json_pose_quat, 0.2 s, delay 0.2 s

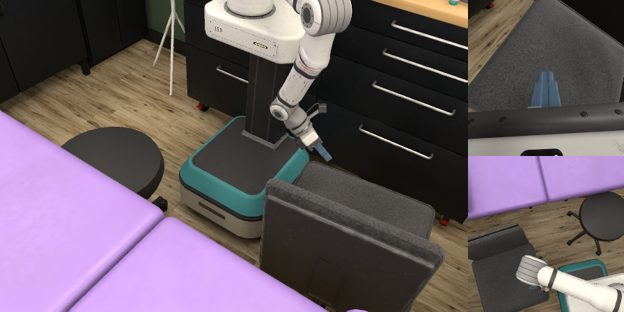R 176 398 612, -18 70 -69, 75 55 36, 0. Camera 1186 685 1562, -61 -39 -69, -57 82 4
{"arm": {"position": [0.176, 0.398, 0.612], "rotation": [0.239, -0.357, -0.846, -0.316], "gripper": 0.000}}

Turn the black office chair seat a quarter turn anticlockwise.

{"arm": {"position": [0.146, 0.367, 0.526], "rotation": [0.232, -0.291, -0.871, -0.322]}}
